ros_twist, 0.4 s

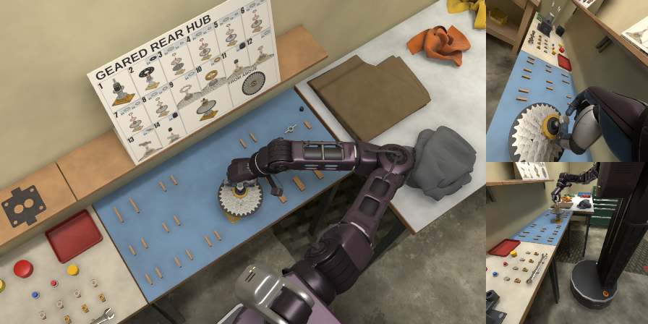R 395 -201 962, 2 0 -100, 67 74 2, 7, tips 14 25 91, 15 52 92, 5 37 57, -8 35 50, -18 34 45. Base. Camera 16 119 2256, 30 -26 -92, -67 -74 -1

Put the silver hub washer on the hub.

twist: {linear: {x: 0.001, y: 0.001, z: -0.033}, angular: {x: 0.00, y: 0.00, z: 0.00}}
gripper: {position: 0.000}
thumb: {thumb_x: 0.000, thumb_y: 0.000, thumb_z: 0.000}
index: {index_x: 0.000, index_y: 0.000, index_z: 0.000}
middle: {middle_x: 0.000, middle_y: 0.000, middle_z: 0.000}
ring: {ring_x: 0.000, ring_y: 0.000, ring_z: 0.000}
little: {little_x: 0.000, little_y: 0.000, little_z: 0.000}
cmd_vel: {linear: {x: 0.000, y: 0.000}, angular: {z: 0.000}}
